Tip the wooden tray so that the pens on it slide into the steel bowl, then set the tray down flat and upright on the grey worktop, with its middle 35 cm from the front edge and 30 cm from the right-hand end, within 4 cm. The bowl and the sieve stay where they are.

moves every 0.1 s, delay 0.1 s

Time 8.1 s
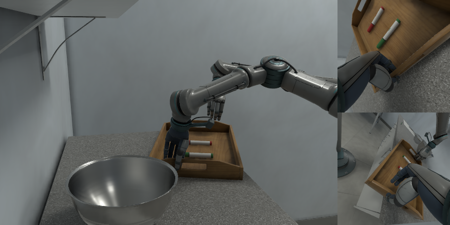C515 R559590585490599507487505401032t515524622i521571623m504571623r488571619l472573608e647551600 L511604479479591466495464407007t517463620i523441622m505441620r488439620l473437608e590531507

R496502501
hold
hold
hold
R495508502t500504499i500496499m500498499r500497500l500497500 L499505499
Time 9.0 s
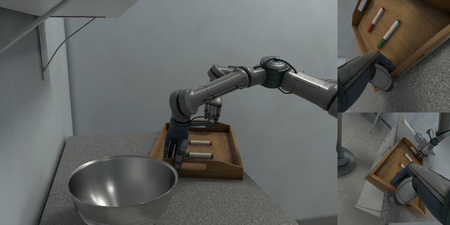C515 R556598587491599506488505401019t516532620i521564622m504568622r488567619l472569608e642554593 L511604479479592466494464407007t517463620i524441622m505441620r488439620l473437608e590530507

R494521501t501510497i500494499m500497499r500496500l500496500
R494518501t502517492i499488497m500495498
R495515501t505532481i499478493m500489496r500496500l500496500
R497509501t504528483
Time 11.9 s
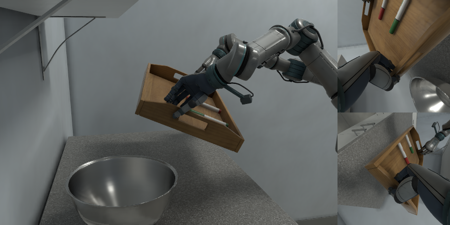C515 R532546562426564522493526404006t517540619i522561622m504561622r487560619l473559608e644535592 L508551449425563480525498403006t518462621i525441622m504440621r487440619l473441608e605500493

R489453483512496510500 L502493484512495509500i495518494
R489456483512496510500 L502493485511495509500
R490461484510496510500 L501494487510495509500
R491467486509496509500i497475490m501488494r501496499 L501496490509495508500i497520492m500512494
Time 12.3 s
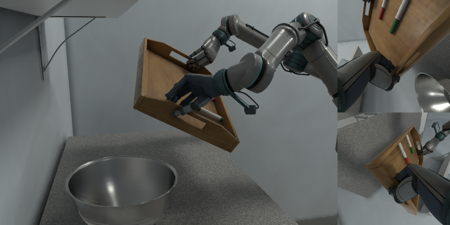C515 R526527555417549527495542409005t517541619i522561623m504561622r487560619l473559608e640525579 L508548442418556485530519406006t517462621i522441622m504440621r487440619l473441608e604497486

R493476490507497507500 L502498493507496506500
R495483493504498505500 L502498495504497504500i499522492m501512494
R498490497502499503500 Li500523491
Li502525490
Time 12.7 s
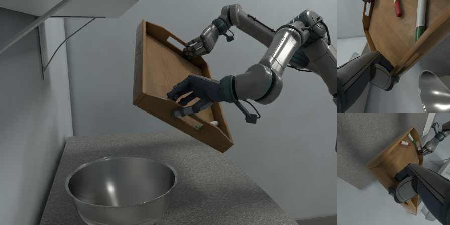C515 R523517550412540527496549413005t518540619i524561623m505561622r488560619l473559608e639522571 L508548439415550486532529410006t516462621i516441622m503440621r487440619l473441608e604497484

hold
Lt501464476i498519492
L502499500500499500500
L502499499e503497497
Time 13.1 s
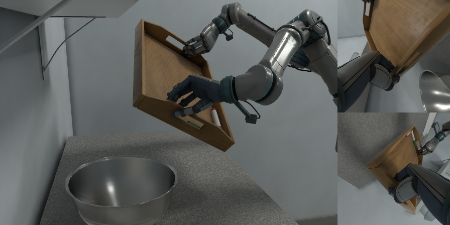C515 R523517550412540527495549413005t518540619i524561622m505561622r488560619l473558608e639522571 L508547439415550486533529410006t518462621i523441622m504441621r487441619l473441608e604497484

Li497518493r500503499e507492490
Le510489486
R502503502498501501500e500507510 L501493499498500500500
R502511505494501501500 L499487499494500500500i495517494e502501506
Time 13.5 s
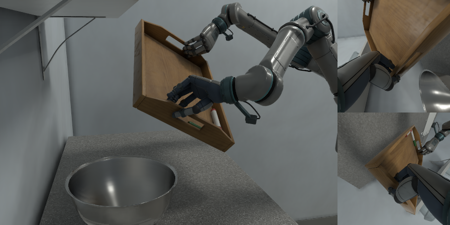C515 R523517550412540527495549413005t518540619i524561623m505561622r488560619l473559608e639523572 L508548439415550485533529410006t518462621i525441622m504441621r487441619l473441608e607493480

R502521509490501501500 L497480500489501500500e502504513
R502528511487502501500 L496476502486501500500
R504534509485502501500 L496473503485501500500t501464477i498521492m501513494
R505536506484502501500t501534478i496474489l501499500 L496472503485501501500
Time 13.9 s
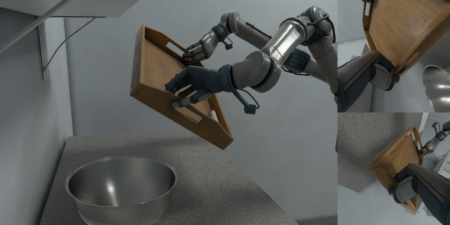C515 R523528553413543522493534406005t518540619i524561622m505561622r488560619l473558608e641532586 L506539439414547479531514406006t517461620i522440622m504440621r486440619l473441608e608495485

R505539504484502501500 L497474505484502501500i496519493
R505539503484502501500e510533526 L497477507484502501500t500464476i491513496r501502500e507501511
R506538502485503501500e510534522 L496480510485501501500i492515495r501501500e508500510
R506539501485503501500i500475490e510532519 L497482511486501501500t501465477i496521492m500514493
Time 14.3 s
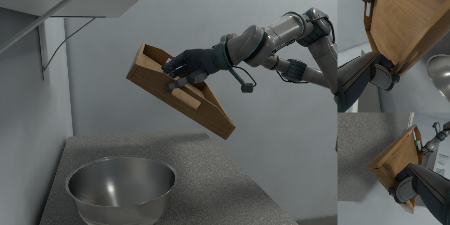C515 R525545555413547514490511401005t516540620i520560622m505560622r488560619l474558608e645545597 L503529442413541472527492404006t517461620i523440622m505440622r487441619l473441608e611495490

R507537499486502501500e511528516 L499485512486502501500
R507536498488502501500e511528513 L499488512487502501500e503503509
R507535498489503501500t504535477l499500500e511528511 L499493513489501501500e503506514
R507534499490503501500 L500497513490501501500
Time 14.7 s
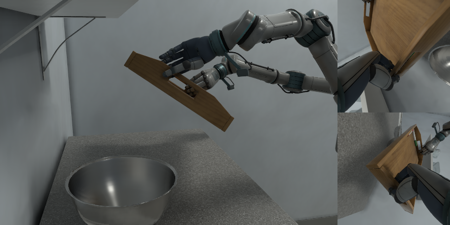C515 R527562554413548508487492401005t516540620i520560622m505560622r488560619l474558607e650558602 L502524447412534468524473407006t517461620i525440622m505440622r487440620l473441608e613497495

R508533500491503501500 L501502513491502501500
R508532501493503501500 L501507512494502501500
R510529503496502500500 L502515510496501499500e504502505
R511525506499501498500 L503524507499500498500e505497499
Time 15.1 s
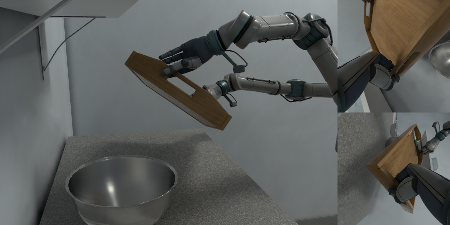C515 R530576554413548506483480403005t516540620i520560622m505561622r488560619l473558608e654566605 L501526453410529467521463409006t517461620i525440622m505440622r487440620l473441608e615498500

R511520509501501496500 L503528506501500496500
R512514511503500494500 L503529504502499494500
R512511512504500492500t505535476m499488494l499500500 L503531504503498492500
R512508512504500490500 L503532504504498491500t502465477m500515492
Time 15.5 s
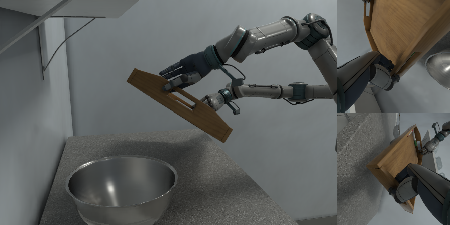C515 R534585557416554507482484403005t516540620i520560622m505561622r488560619l473558608e658566608 L502539455413537467519463409006t517461620i525440622m505440622r487440620l473441608e614499500

R512507512504499490500e503495503 L503533503504498490500
R512505512503499490500e501495502 L503534503504498489500
R512506512504499489500 L504535503504498488500
R511505511504500488500 L504535504504498488500
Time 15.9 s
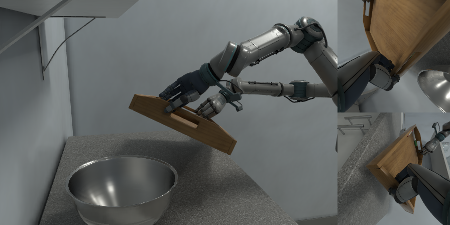C515 R539589562426566508482492402005t515540620i520560622m503560621r488560619l472559608e658563609 L503555457420552468515466407006t517461620i525440622m505440621r487441619l473441608e609502500

R511505511504500488500 L504537504504498488500
R511505510505500488500 L503538504505499488500
R510506509505500488500 L504539504505499488500
R509506509504500488500 L504540505504499488500
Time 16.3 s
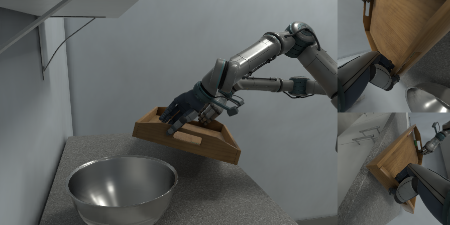C515 R544593567439578512483502402005t515540620i520560622m503560621r488560619l472559608e657558608 L505572460431567471510470405006t517461621i525440622m505440621r487441619l473441608e602506498

R509508509504500488500 L505540505503499488500
R508511508504501489500 L505540506503499488500
R507513507503501490500 L505539505503499490500
R505514506502500492500 L505536504503499492500
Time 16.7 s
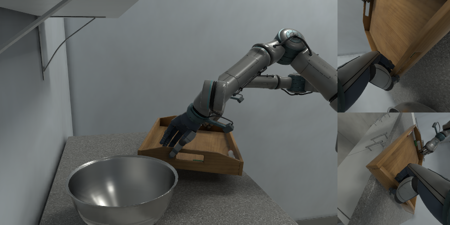C515 R548598571453587517484510402005t515540620i520560622m503560621r488560619l472559608e654556606 L507591462445579475506473404006t517461621i525440622m505440621r487441619l473441608e594512497

R504512504502500494500 L504528503501499494500
R504509503501501496500t506535477i500477491m502489495r500497499l500499500e496506497 L503518502500500496500t502466478r500501500
R503506502501501498500t502518491i500489497m501495498r500499500e499503499 L503511501500500497500t500482492i497510497m500507497
Rt500499500i499500500m499500500r500501500l500501500 L502504500t499500500i500499500m500499500r500499500
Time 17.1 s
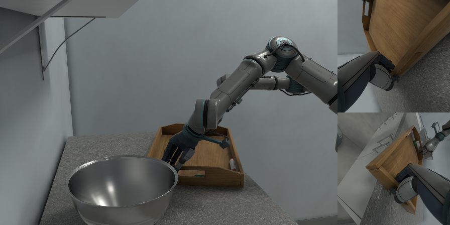C515 R549603572460590518486513402005t515540620i521560622m504560621r488560619l472559608e652557605 L508602464451584476504475403006t517461621i525440622m505440621r487441619l473441608e590516496

Rt500498500i499502500m499502500r500502500l500502500 Lt500502500i501497501m500497501r500498500l500497500
R500502501t500496500i500504500m499504500r500504500l499504500 Lt500503499i502496500m500495500r500496500l501496500
Rl500504500 Lt500507500i500495501m500493501r500495500l500492500
Ri500502500 Lt499507500i497496500m500493500
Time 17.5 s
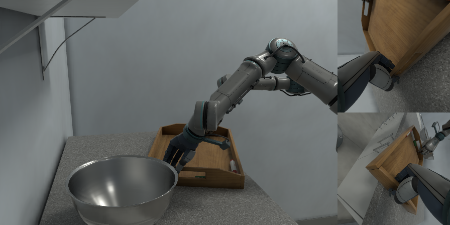C515 R550604572461590519485514402012t515537620i520564623m502564622r488564620l472561608e652557605 L508603463452584476504475403013t517464621i525436623m504436622r487437620l474438608e590517496

Rm500499500 Lt499505501i497499500m500498501l499496500
Rt500496501i500499500m501498501l500505500 Li497500500m500503501l499498500
Rt500495502i501499500m501499501 Lt499500501i498501500l499500500
hold
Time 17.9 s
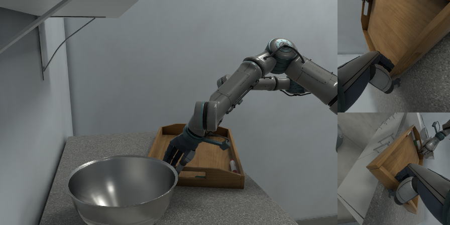C515 R550604572461590519485514402016t515534620i520565623m503564622r488565620l472566608e652557605 L508603463452584476504475403022t516471622i522434623m504434623r487434620l473432608e590517496

Rl500501500
Rt500499500
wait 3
R502499500
hold
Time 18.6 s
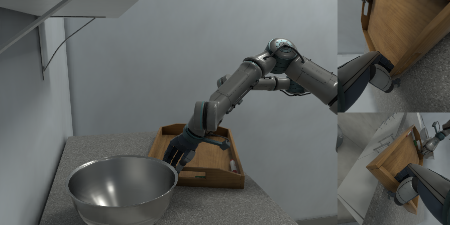C515 R550604572461590519485514402019t515530622i521564623m503564623r488565620l472568608e652557605 L508603463452584476504475403020t515470622i521435623m504435623r487434620l472433608e590517496

Rm501501500
hold
hold
R499500500498500496500 L500500500501500496500
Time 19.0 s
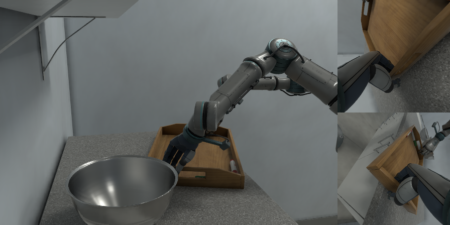C515 R550604572461590519485514402019t515530622i521564623m504565623r488565620l472568608e653556605 L508603463452584476504475403020t515470622i521435623m504435623r487434620l472433608e590517496

R499500500497500492500 L499500500502501491500
R498501500496500490500 L497502499502502488500
R497503500496500488500 L496504500501501486500
R498504501496500487500 L497504501501501486500
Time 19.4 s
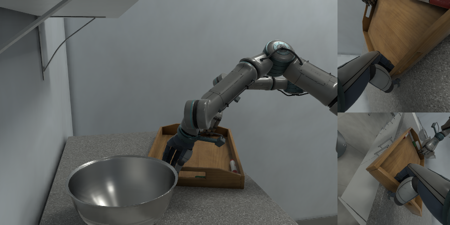C515 R550604572474596513487510401019t515530622i521564623m504565623r488565620l472568608e646556599 L508604464466592479499477403020t515470622i521435623m504435623r487434620l472433608e586520492

R498504501496500488500i500501500 L497505500502501486500
R498504500496500490500 L498505499502501488500
R499504499497500491500 L498504499501501490500
R499503500498500494500 L498504501501501493500
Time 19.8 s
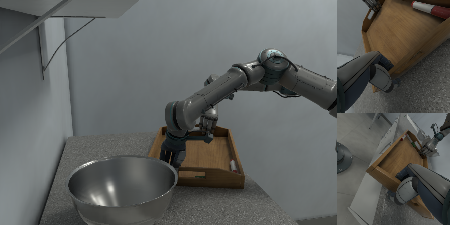C515 R550606572491599507489506401019t515530622i521564623m504565623r488565620l472568608e638556589 L508606464484597481493480402020t515470622i521435623m504435623r487434620l472433608e580525486

R500504500498500496500 L499503501501500495500
L499503500
L499503500500500499500
R500503501501499499500i501503500
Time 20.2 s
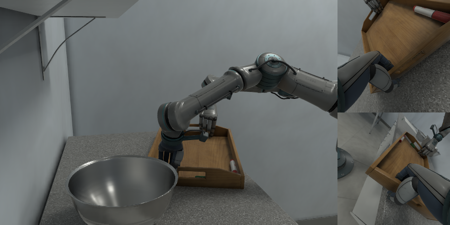C515 R550606572493600505489504401019t515530622i520563623m504565623r488565620l472568608e636556585 L508606464488598482492481402019t515470622i521436623m504435623r487434620l472433608e579527484

Rt500504500i501496499m500495500r500494500l500495500 Lt500495500i501505499m500505500r500506500l500509500
R499503500i501495499 Ll500510499
Ri500495499m500495500r500494500l500494500 Lt500495500i500505499m500505500r500506500l500509499
Rt500503501i500498500m500495500r500494500l500494500 Lt500496500i500501500m500505500r500506500l500506499
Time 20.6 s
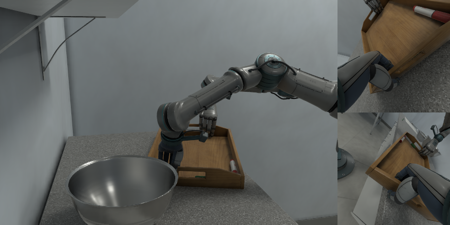C515 R550606572494600505490505401011t515534622i521560622m504560623r487560620l472563608e635556583 L507606464488598482492481402011t515466622i521440622m504440623r487440620l472442607e579527484

Rt500503500m500495500r500499500l500494500 Lt500496500i500496501m500506500r500506500l500502500
Rt500504500i500504501m499500500l500494499 Lt501493497i499500500m500503499r501502499l500499500
Rt501507498i500498500m500498499r500496499l500497500 Lt503476488i499510497m500507496r501504498
Rt503523489i499488496m500493496r501494498 Lt506463477i499520492m500511493
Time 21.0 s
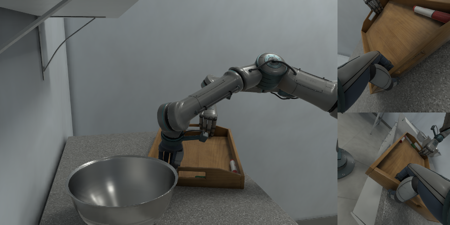C515 R550606572494600505490505401009t515536622i521562623m504559623r487559620l472556607e635556583 L508606464488598482492481402007t515463622i521441622m504441624r487442620l472443607e579527484

Rt506536478i499478492m501487494r501492497 Lt506461474i499521491m501514492r501508497
Rt507539474i499478491m501485493r501491496 Lt506461475i499521492m501515493l500501500
Rt506538475
hold
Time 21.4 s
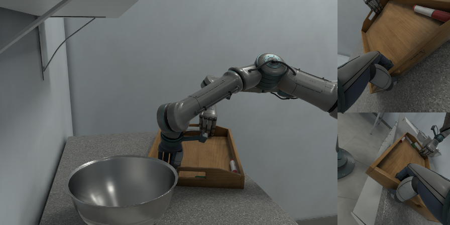C515 R550606572494600505490505401005t515538621i519558622m504558622r487558620l472556607e635556583 L508606464488598482492481402005t515462621i522442622m505442623r488442620l472443607e579527484

L500501500
hold
hold
Le499505505
Le497516513
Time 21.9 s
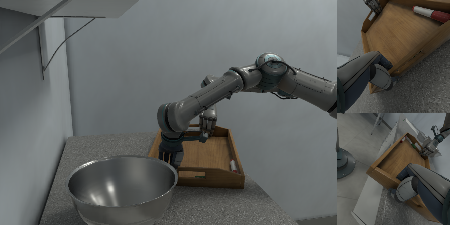C515 R550606572494600506491505401005t515538621i517558621m503558622r487558620l472556607e635556583 L508606464488598482491481402005t515462621i521442622m504442623r488442620l472444607e579528485

Le498523518
Le498528518
Le498532516
Le499531513
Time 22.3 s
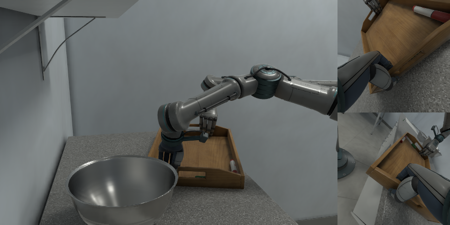C515 R550606572494600506491505401005t515538621i517558621m503558622r487558620l472556607e635556583 L508606464488598482491481402005t515462621i521442622m504442623r488442620l472444607e578540492

Le498533509
R499500501 L499499500e499528506
R498495500500501502500 L499492499500499501500e502509504
R497488499500501503500 L500483497500499503500e502495503
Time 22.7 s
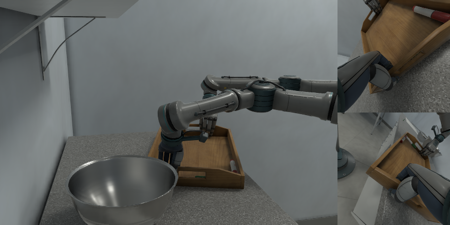C515 R549606571492600505491505401005t515538621i517558621m503558623r487558620l472556607e636556584 L507605464487598482492481402005t515462621i521442622m504442623r488442620l472444607e577549495

R496480497499500505500 L501471494499499505500
R495476494499500507500t506537475i503478491r501492497 L502461492498498507500
R493476491498499509500 L503456488497497509500
R490478489497499511500 L502453486497497511500
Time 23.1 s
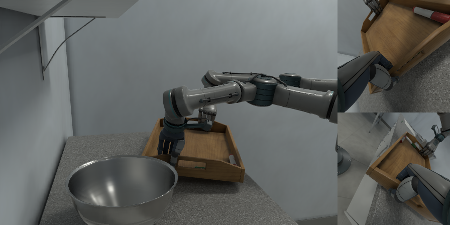C515 R547598569484599503492502400005t515538621i518558622m503558623r487558620l472556607e637553587 L507591460478595480496478402005t515462621i521442622m504442623r488442620l472444607e579542497

R488483488496499512500e506502509 L502452486496497512500
R486486486495498514500 L502451485495497513500
R485489485494498514500t505537475l499499500 L503451485494497514500e509486508
R485490483493499514500 L504451485493498514500
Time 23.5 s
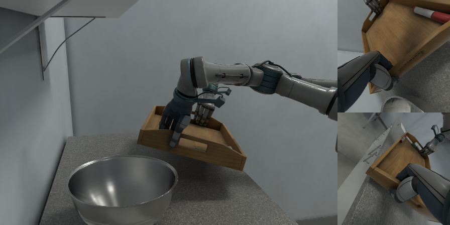C515 R539592563465594496496494400005t515538621i519558622m503558623r487558620l472556607e638554589 L507570454461588473504472404005t515462621i521442622m504442623r488442620l472444607e583533500

R484491481493499515500 L504451485493498515500
R482493480493500516500 L504450486492498516500
R482493479492500516500 L505450487492498516500e509492507
R482493478491501516500 L505451489492499516500e506497506
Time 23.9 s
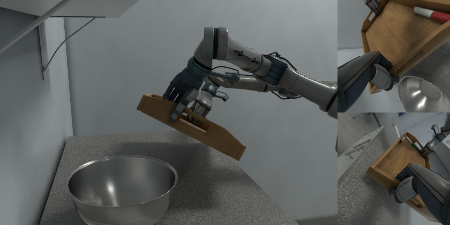C515 R531589553445582485500483402005t515538621i519558622m503558623r487558620l471556607e639559589 L507549447443573463513464408005t515462621i521442622m504442623r488442620l472444607e588528502

R482493478492502517500 L505453490492500516500e506497506
R482494477492502517500 L505454491492501517500
R483494476491502517500 L506456492492502517500
R483494476491503516500 L507458493492502517500
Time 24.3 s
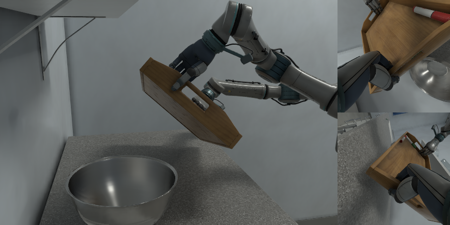C515 R522586543426564478504471404005t515538621i519558622m504558623r487558620l471556607e638566586 L508529443426552457521457412005t515462621i521442622m504442623r488442620l472443607e591525504

R484495477491504516500 L506462495492502516500
R485497478492504515500 L506466496492502514500e505498504
R487497481493504512500t504537476l500501500 L505472497493503512500
R490498485494503509500 L504479498495503510500
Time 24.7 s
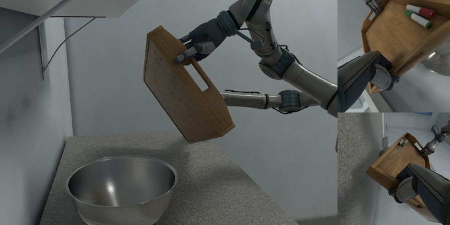C515 R514583534414544476507462408005t515538621i519558622m504558623r487558620l471556607e636573580 L509514441416531456527452416005t515462621i521442622m504442623r488442620l472443607e593523506

R493498488495502508500 L504484499497502508500
R496498493496502505500l501499500 L504489500498501506500
hold
R501499500499501501500 L502497500
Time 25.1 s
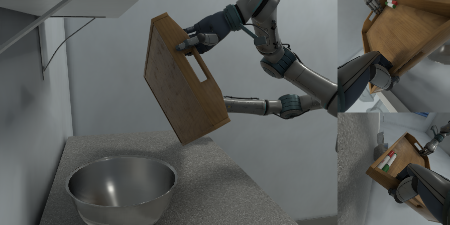C515 R512583530410536476508458410005t515538621i519558622m504558623r487558620l472556607e636576576 L510509441413522457528451418005t515462621i521442622m504442623r488442620l472443607e595522507

R501499500
hold
R502495501501501500500 L501500497
R504488504504502500500e503497509 L501503493505501501500
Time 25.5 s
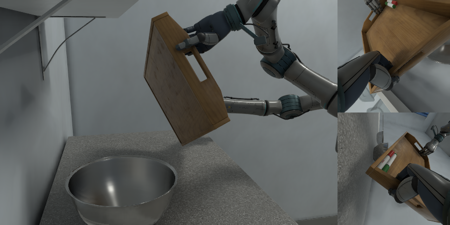C515 R512583530410536477507459409005t515538621i519558622m504558623r487558620l472556607e636576576 L510509441413522457528451418005t515462621i521442622m504442623r488442620l472443607e594522507

R507480507508502500500 L500506488509502501500t507462476
R509472509511503500500 L499510482512503500500
R511467509513504500500l499500500 L498514480514504500500
R513462508515505499500 L496517479516504500500e489491474
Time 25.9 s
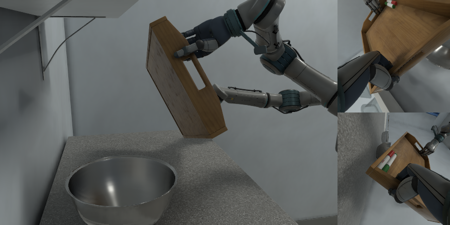C515 R515572534409539486503474403005t515538621i519558622m504558623r487558620l472556607e638568585 L509514434411529465524465409005t515462621i521442622m504442623r488442620l472443607e592517499

R515458508516506499500 L495519480517504499500e488493471
R516455506517506499500i501479492l501500500 L494521481518505499500
R517454503517506498500 L494521484518505499500
R517454500516506498500e508446499 L494522486518505498500
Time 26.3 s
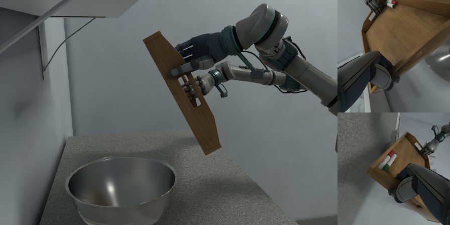C515 R521555537409542505495500400005t515538621i522558622m504558623r487558620l472556607e642544593 L505524427410538481517489402005t515462621i521442622m504442623r488442620l472444607e587514486

R516453498516506498500i498482493l501499500 L493523489518505498500
R516453496517506497500t503536477i498483494 L492523491517506498500
R516454493517506497500i498482493l500498500 L492522494517506497500
R516454490516507497500t503536477i499480492 L493522496517505497500
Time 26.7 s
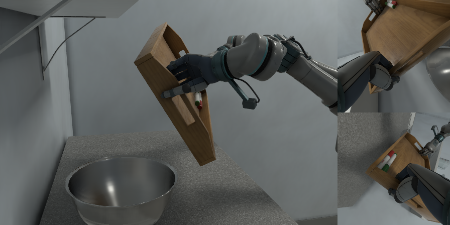C515 R527536536412542523487526404005t515538621i521558622m504558623r487558620l473556607e645524587 L501535423410544500508514401005t516462621i521442622m504442623r488442620l472444607e583513472

R515457489514507497500i499481493l500499500e503468471 L495521498516504497500
R513463489512506497500i500480492l500501500 L496517501513504497500
R510471491510504498500i497483494 L496513502511504497500
R508478493508503498500i495487495 L498509502508503498500
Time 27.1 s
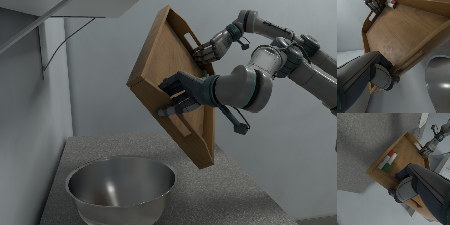C515 R532521532417540538482545412005t514538621i523558622m504558623r487558620l472556607e646512575 L498544424413547515502534406005t515462622i521443622m504442623r488442620l472444607e581516464

R506484495505502499500i497482493l501499500 L500506502506501499500
hold
R502497500500501501500
Ri500479492l500498500
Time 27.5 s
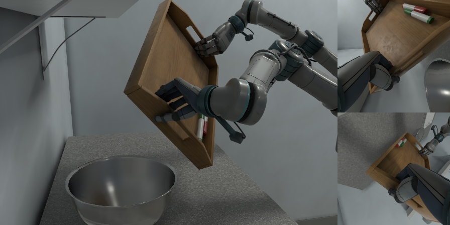C515 R533517531418540541481549415005t514538621i519558622m503558623r487558620l473556607e646510570 L498546424414547519501538408005t516463622i521443622m504442623r488443620l472444607e581517462

hold
hold
Ri496484494l499501500
R503497501i495485495
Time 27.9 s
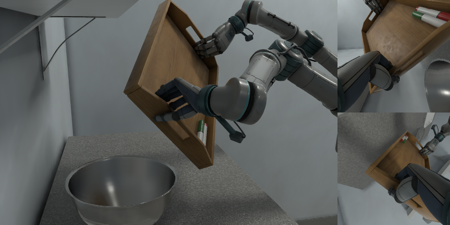C515 R533517531418539542481549415005t515538621i524558622m504558623r487558620l473555607e646510570 L498546424414547518501538408005t516463622i521443622m504442623r488443620l472444607e581517462

L503498500
Ri498481493l500499500
hold
R502498500i500480492
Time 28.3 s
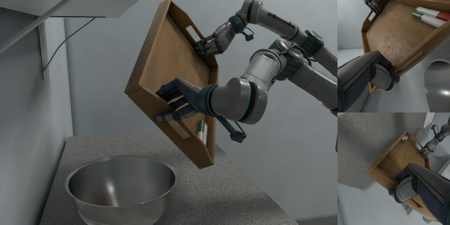C515 R534517531418539541481549415005t514538621i518558622m503558623r487558620l472556607e647510571 L498546424414547518501538408005t516462622i521443622m504442623r488443620l472444607e581516462

Ri502478491l499500500
Ri503477490e504494497
R502498500e510486493 Lt505462476i499520492m500515492
Ri500479492e513482489
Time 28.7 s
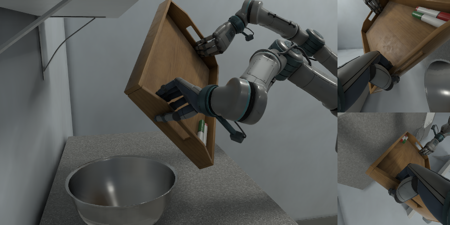C515 R534517531418539541481549415005t515538621i520558622m504558623r487558620l471556608e648507569 L498546424414547518501538408005t515463622i521443622m502442623r488443620l472444607e581516462

Ri500481493e513482486
Re512484485
Ri495486495l501500500e511486484
Ri492489496e510487483
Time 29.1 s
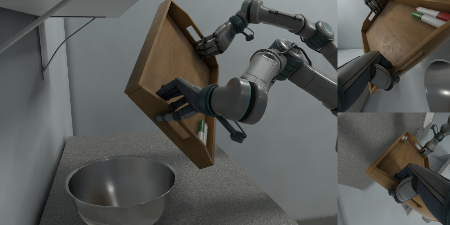C515 R534517531418539542480549415005t515538621i528557622m504558623r487558620l471556608e653500563 L498546424414547518501538408005t515463622i521443622m501443623r488443620l472444607e581516462

R503498501e510489482
Rt504536478i496483494l501499500e509490481
R501498499499500501500i498481493l500498500e506493484 L502497497500499500500
R497502496497498502500e499498494 L504492490498497501500
